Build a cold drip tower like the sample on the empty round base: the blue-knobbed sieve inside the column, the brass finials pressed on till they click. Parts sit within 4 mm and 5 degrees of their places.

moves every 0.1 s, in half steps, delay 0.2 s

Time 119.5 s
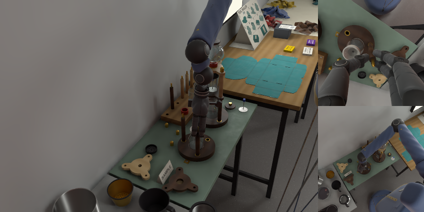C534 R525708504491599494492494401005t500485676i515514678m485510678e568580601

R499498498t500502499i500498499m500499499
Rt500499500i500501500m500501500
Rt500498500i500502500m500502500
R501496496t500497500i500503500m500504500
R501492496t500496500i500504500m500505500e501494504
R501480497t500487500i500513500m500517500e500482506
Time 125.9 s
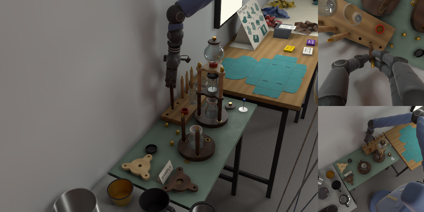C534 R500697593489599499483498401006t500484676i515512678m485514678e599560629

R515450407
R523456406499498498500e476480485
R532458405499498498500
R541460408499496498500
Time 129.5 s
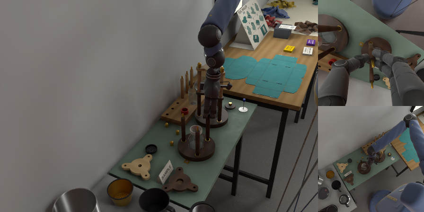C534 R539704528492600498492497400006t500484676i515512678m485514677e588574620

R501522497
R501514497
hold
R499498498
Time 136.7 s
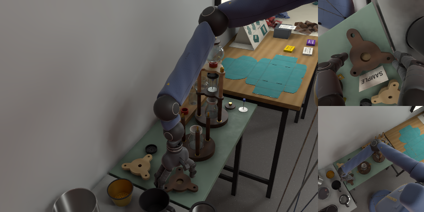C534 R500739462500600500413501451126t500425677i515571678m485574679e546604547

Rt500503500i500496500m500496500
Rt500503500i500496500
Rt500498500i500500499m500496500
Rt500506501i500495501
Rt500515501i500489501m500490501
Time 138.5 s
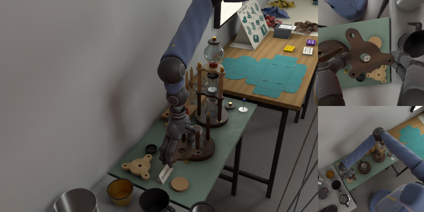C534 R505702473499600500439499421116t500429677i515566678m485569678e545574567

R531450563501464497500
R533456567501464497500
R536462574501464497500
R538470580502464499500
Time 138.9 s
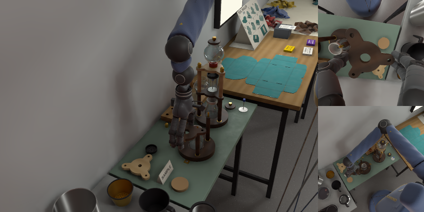C534 R512691487499600500463500407115t500429677i515566678m485569678e550561581

R542480587500466500500e554468578
R543492589499468498500e558472577
R537512572501476497500
R525530552502484499500
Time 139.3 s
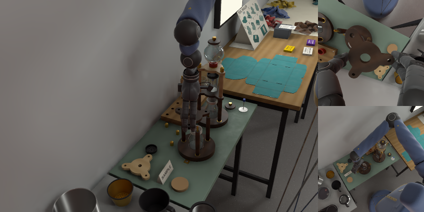C534 R520685506499600500489500401115t500429677i515566678m485569678e561553597

R513536523502492499500
R504534505
R501520496
R501504497500500500500
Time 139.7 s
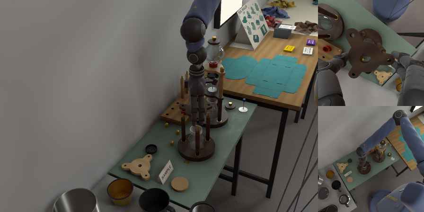C534 R525692515500600500500500400115t500429677i515566678m485569678e565557602

hold
hold
hold
hold
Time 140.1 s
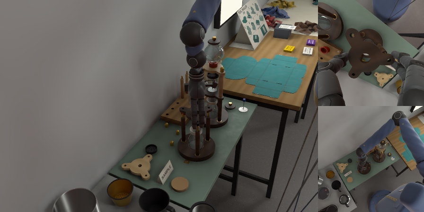C534 R525694516500600500500500400115t500429677i515566678m485569678e566558602

R501506496501496502500
R501514496501494502500
R501520496
R501522496
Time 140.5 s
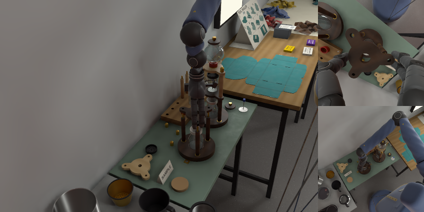C534 R525695515500600500502500400115t500429677i515566678m485569678e566559602

R503524497e495512493
R503524497e495510493
R501520497e502518499
R501516497
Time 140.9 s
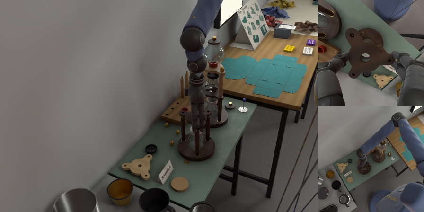C534 R525701515500600500503500400115t500429677i515566678m485569678e564562600

R500510500
hold
hold
hold
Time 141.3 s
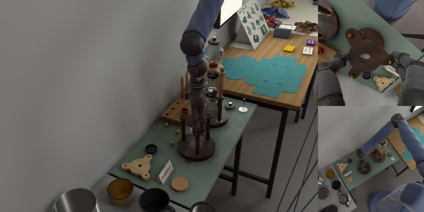C534 R525704515500600500502500400115t500429677i515566678m485569678e565564600

hold
Rt500518501i500486500m500486501
R501496497t500507501i500495501m500495501
Rt500499500i500501500m500501500
Rt500498500i500502500m500502500
R501496496t500497500i500503500m500503500
R501492496t500496500i500504500m500504500
R501480497t500490500i500513500m500511500
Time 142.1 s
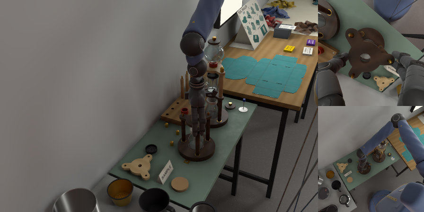C534 R525704515500600500502500400120t500427676i515568678m485571678e565564601

R501470497t500493500i500511500m500507500
R501466497
R501468497i500502500
R501480497
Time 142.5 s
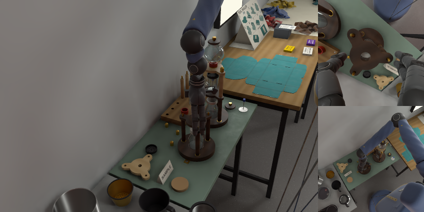C534 R525699515499600500502500400139t500418676i515579678m485580678e565561601

hold
hold
hold
R501480497502494499500t500509500i500492500m500492500
R500458500502488499500t500513500i500488500m500489500
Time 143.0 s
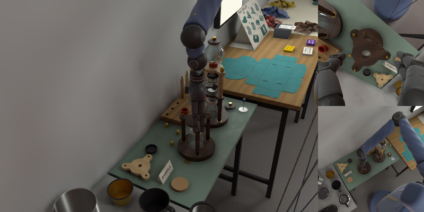C534 R525696515500600500502500400139t500418676i515580678m485580678e565560602

R497432503500480500500i500488500m500489500e505446509
R496414508500472500500t500507500i500489500m500489500e510426511
R492408514500466500500t500504500i500488500m500489500
R490412519499464498500t500504500i500488500m500489500
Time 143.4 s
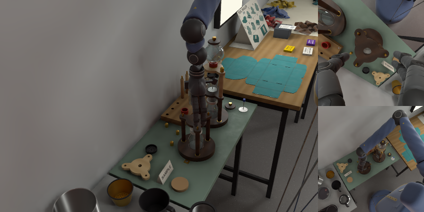C534 R525686516499600501514501401116t500430676i515568678m485569678e566548603

R487420522501464497500t500506500i500488500m500489500
R487428522502462499500t500508500i500488500m500489500
R487434524500464500500t500509500i500495500m500490500e524444513
R486436526499464498500t500509500i500495500m500495500
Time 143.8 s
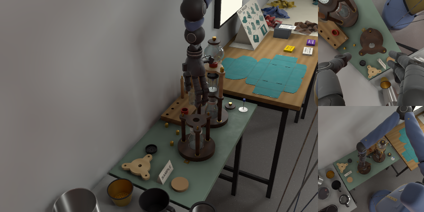C534 R522668521500600501540501409097t500436677i515554678m485556678e571534606

R487438528501462497500t500509500m500497500
R487442528502464499500t500497500i500499500m500499500
R486446531500464500500t500503500i500494500m500494500
R487448535500464500500t500503500i500499500m500499500
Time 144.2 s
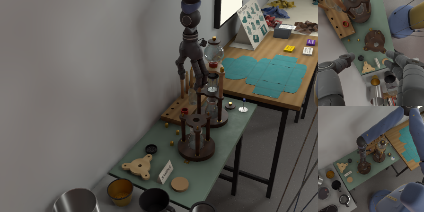C534 R519655528500600500565500424080t500447677i515549678m485549678e576522608

R488450536500464500500t500505500e527458509
R486450537502464499500t500501500i500501500m500501500
R487452539502462499500t500503500i500501500m500501500
R488456538500464500500
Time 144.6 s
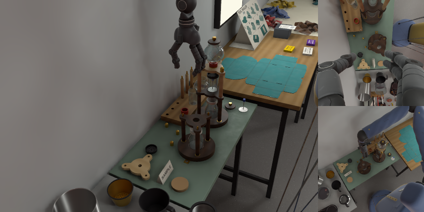C534 R516644536500600500583500444076t500448677i515547678m485547678e582513610

R489456545500464500500t500502500
R490458548500464500500
R491460552500462500500
R495464555502462499500
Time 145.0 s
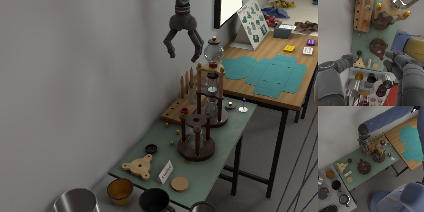C534 R513634546500600500595500470074t500450677i515547678m485547678e589506613

R497468561503464501500e535474515
R501474566501464502500e538478516
R507484572500464500500
R514496578500464500500
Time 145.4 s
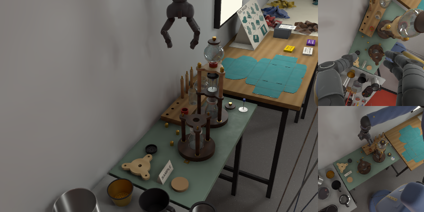C534 R512627560500600500600500498074t500450677i515547678m485547678e597500617

R520512584502464499500
R526530584502466499500e543514531
R531550578501476502500e539526532
R532566571501486502500e535548538
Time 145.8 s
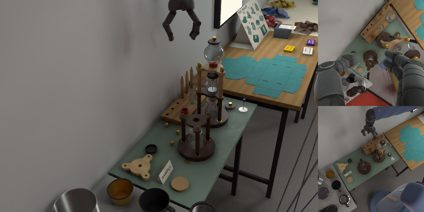C534 R515628578501600500597499525074t500450677i515547678m485547678e607501623

R532578559502494499500e529580545
R529588549e523586540
R525596540e515570529
R521598533501500502500
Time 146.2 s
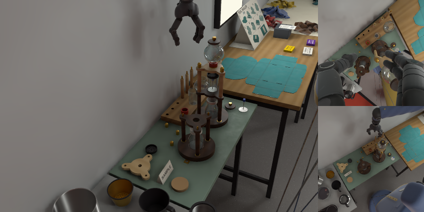C534 R522644593501600500594499535074t500450677i515547678m485547678e614515631

R517600524
R515600518
R514606514e488564507
R510604511
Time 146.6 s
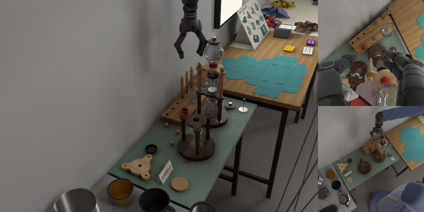C534 R526669601501600500594499535074t500450677i515547678m485547678e614528635

R507604508
R506604506
R503596501e490580502
R502584499e497586503
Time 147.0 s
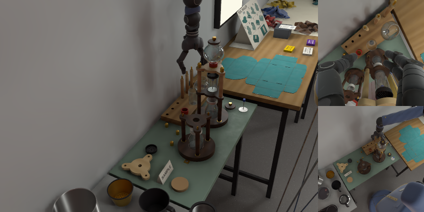C534 R528693603501600500594499535074t500450677i515547678m485547678e610542635

R504566499e508580504
R501542497e512566504
R501518497e510540503
R502506495
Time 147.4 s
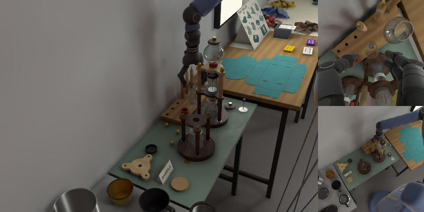C534 R528707604501600500594499535074t500450677i515547678m485547678e611558635

hold
hold
hold
hold
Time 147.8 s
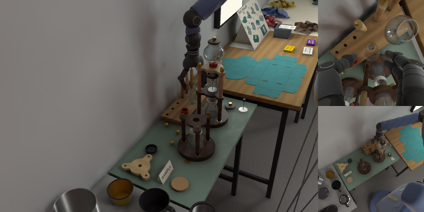C534 R528709603500600500594500535074t500450677i515547678m485547678e611560636

R500496500
hold
hold
R501496497
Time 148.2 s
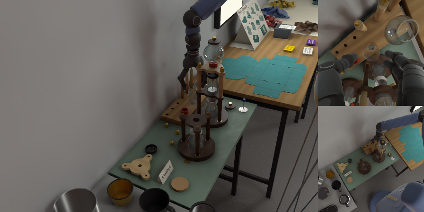C534 R528709604500600500594500535074t500450677i515547678m485547678e611560636

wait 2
R501506497t500505500i500495500m500495500
R499518498502502499500
R499530498t500505500i500495500m500495500
R499536498t500505500i500495500m500495500
R499532498t500505500i500495500m500495500
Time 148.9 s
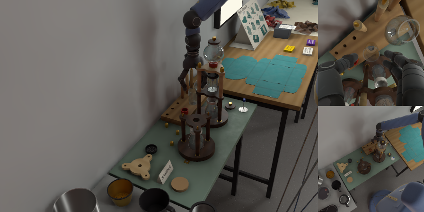C534 R528712604501600500594499534067t500454677i515544678m485544678e610562635

R501522496t500505500i500495500m500495500
R501510497t500505500i500495500m500494500
Rt500505500i500495500m500494500
Rt500505500i500495500m500494500
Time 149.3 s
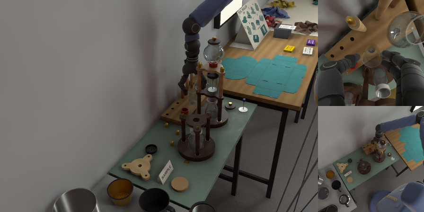C534 R528719604501600500594499534056t500460677i515538678m485539678e608566634

Rt500505500i500495500m500494500
Rt500503499i500498499m500498499
Rt500508498i500495498m500494498
Rt500513496i500491497m500490497
R501494497t500515496i500489498m500488497
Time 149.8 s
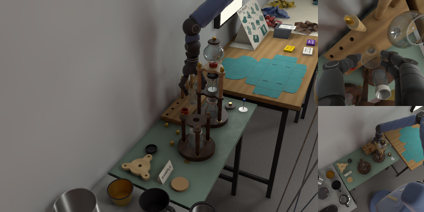C534 R528719604501600500594499534049t500463677i515535678m485535679e609566634

R501480497
R501464497
R501450497
R501440496
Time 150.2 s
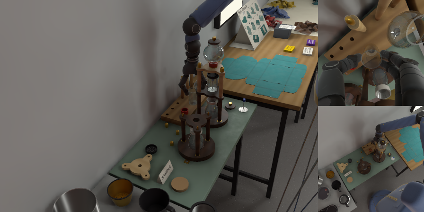C534 R528717604501600501594499534047t500465676i515534678m485534678e610564635

R501424497e509456507
R501408497
R499394496
R501388497
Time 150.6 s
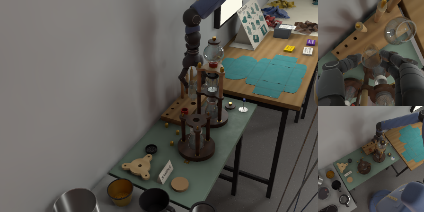C534 R528701604500600501594500534047t500465676i515534678m485534678e613554637

R503388497e519440506
R501386497e516438503
R498386494e513442500
R493390488e510448498
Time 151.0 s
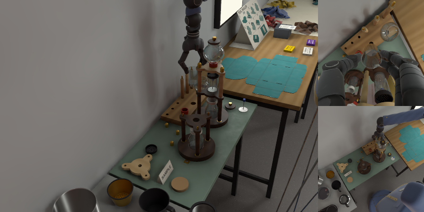C534 R528679604500600501594500534047t500465676i515534678m485534678e618541639

R482400468e490452489
R467412446
R456430425499506498500
R453444411499512498500
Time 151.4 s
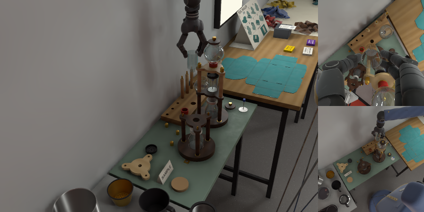C534 R525657600500600501594500534047t500465676i515534678m485534678e617529636

R457460405500520500500e433480463
R463470399500526500500e430460453
R472476393500530500500e432466453
R479482390500532500500e439492461
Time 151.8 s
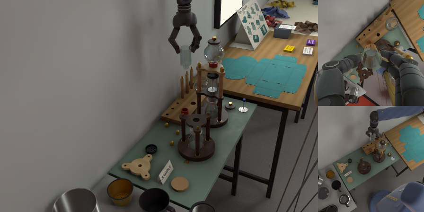C534 R514646578500600501598499520047t500465676i515534678m485534678e603522628

R491494388498534501500e445510467
R503504390498534501500e448518468
R514512393500536500500e450516467
R522518392500536500500e449494459
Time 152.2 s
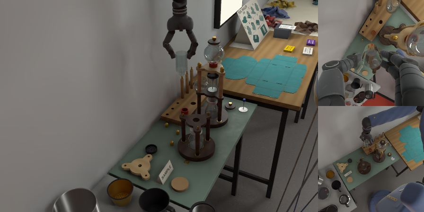C534 R512645558500600501600500498047t500465676i515534678m485534678e590521619

R531526397498534501500e453496460
R537536402498532501500e457522469
R541552413497532499500e459548476
R537564425497528499500
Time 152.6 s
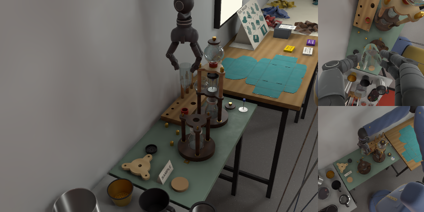C534 R517650535500600501596501472047t500465676i515534678m485534678e578522610

R529578445500524500500
R519582463500518500500
R510566479500510500500
R505544492500504500500e493534498
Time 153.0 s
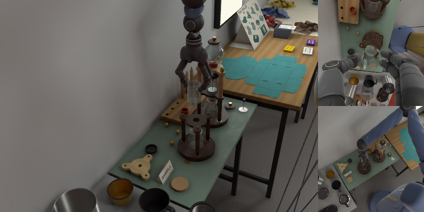C534 R524666521500600501588500453047t500465676i515534678m485534678e570536605

R503520497e502516506
Re504506505
hold
hold
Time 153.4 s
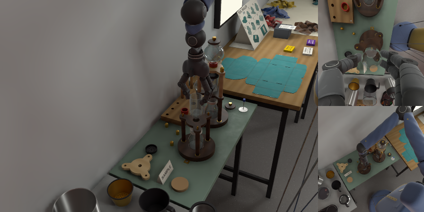C534 R524675520500600501587500450047t500465676i515534678m485534678e569541605

R501506496
R498516494501500497500
R499520496
R501520496
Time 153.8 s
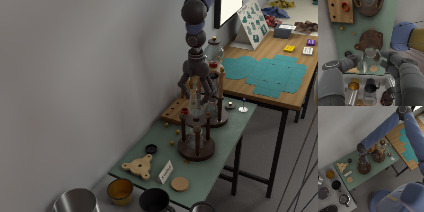C534 R524676519501600501587500450047t500465676i515534678m485534678e568542604

R503522497
R501520497
R501518497
R501516497
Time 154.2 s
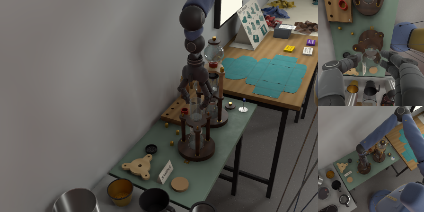C534 R524681519502600501587499450047t500465676i515534678m485534678e567546603

R501508497
hold
R501500497
hold
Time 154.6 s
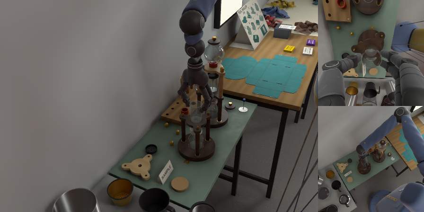C534 R524684519501600501587499450047t500465676i515534678m485534678e567548603

Rt500510498i500492498m500491498
Rt500503499i500497499m500497499
Rt500499500i500501500m500501500
R501498497t500498500i500502500m500502500
Rt500497500i500503500m500503500
R501496497t500496500i500504500m500504500
R501492497t500491500i500509500m500509500
R501478496t500493500e503484503
R501464496e502472499
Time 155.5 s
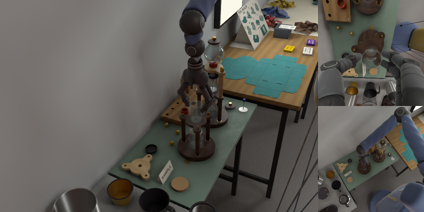C534 R524684519501600501587499450058t500459676i515539678m485539678e567547603

R501458497i500502500m500502500
R501460497
R501476497
hold
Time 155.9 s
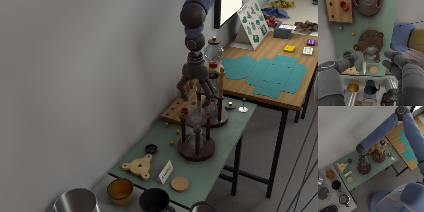C534 R524676519501600501587499450068t500454676i515544678m485544678e568541604

hold
hold
hold
hold
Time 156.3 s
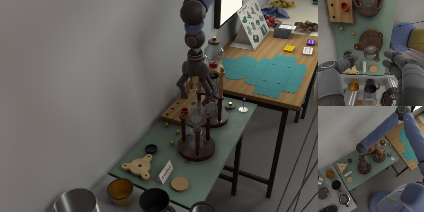C534 R524675519501600501587499450068t500454676i515544678m485544678e568541604

R516488496500502500500t500508500i500492500m500492500
R533482498500506500500t500512500i500488500m500488500
R561486499500512500500t500512500i500488500m500488500
R587496500500516500500t500512500i500488500m500488500
R602506505500520500500t500502500i500498500m500498500e541514543
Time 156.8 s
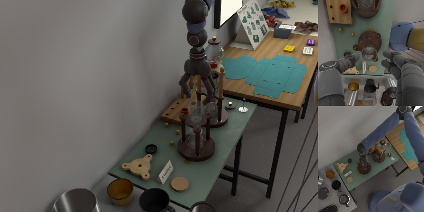C534 R529673520501600501585499447052t500462676i515537678m485536678e571540607

R606514510497522499500t500506499i500495499m500495499e545516541
R605520515497526499500t500501500i500499500m500499500e551526545
R603522520499528498500t500506499i500495499m500495499
R600526529499530498500t500501501i500498501m500498501
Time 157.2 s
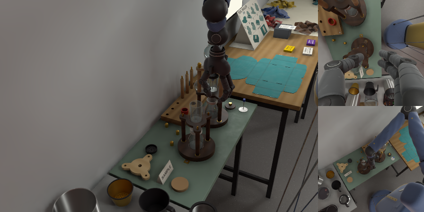C534 R554676522501600500574499433036t500471676i515529678m485529678e580543616

R595528538497532499500t500503500i500498500m500498500
R590530548497532499500t500508498i500494499m500494499e597536567
R585534558497532499500t500499500i500499500m500499500e610528568
R571536568497532499500m500501501
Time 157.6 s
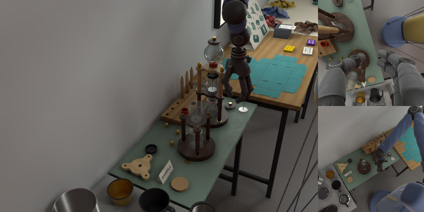C534 R572681529501600498558498419031t500473676i515527678m485527678e596551628

R562536575499534498500i500503501m500503501
R552538583499534498500
R539536588497532499500i500501500e650516550
R530538593497530499500e644510539
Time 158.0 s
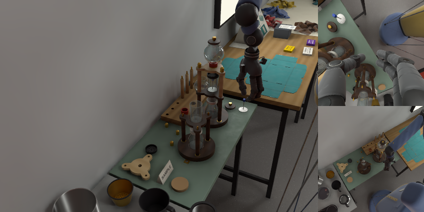C534 R587690545501600496536496407031t500472676i515526678m485526678e624557641

R522538596500530500500
R513538595500528500500e633530522
R507538595500526500500e619534512
R505542596499524498500e592520507
